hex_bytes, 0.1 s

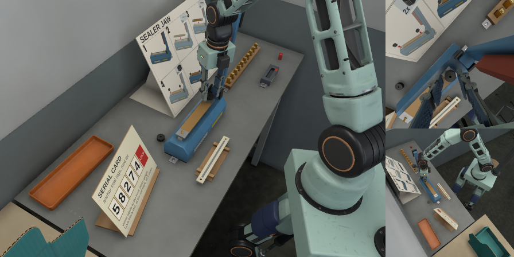R 115 723 855, 0 100 1, 86 -1 50, 34. Base. Camera 841, 6 72 69, 100 -8 0

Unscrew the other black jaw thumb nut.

7FB7FE7FC8017FFA8EBF0800800800
